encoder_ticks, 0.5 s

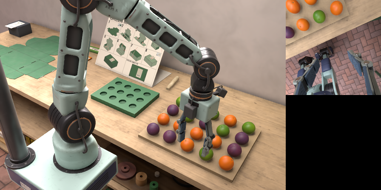R joints 21 6 -34 122 4 53 -46, 248 -290 200, -1 1 -100, -18 -98 0, 80. Torso joints 354. Base. Camera -402 -537 842, 69 46 -56, 56 -83 0
2284,2117,1663,3437,2092,2656,1521,80,354,0,0,2048

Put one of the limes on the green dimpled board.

2256,2320,1714,3359,2238,2563,1686,67,354,0,0,2048
